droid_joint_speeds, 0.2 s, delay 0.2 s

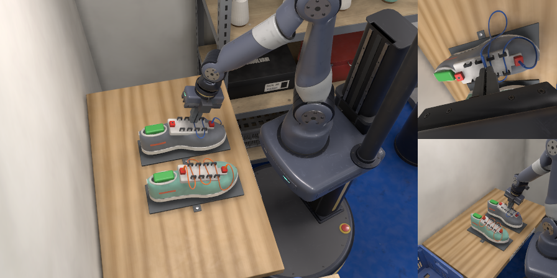R joints 37 14 120 12 30 60, 346 -185 137, 28 -8 -96, -92 27 -29, 2. Torso joints 540. Base. Camera 706 562 1239, -27 -49 -83, -88 48 0

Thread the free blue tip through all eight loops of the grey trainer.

[0.00, 0.11, 0.00, 0.05, -0.11, -0.06, 1.00, 0.000, 0.000, 0.000, 0.00]
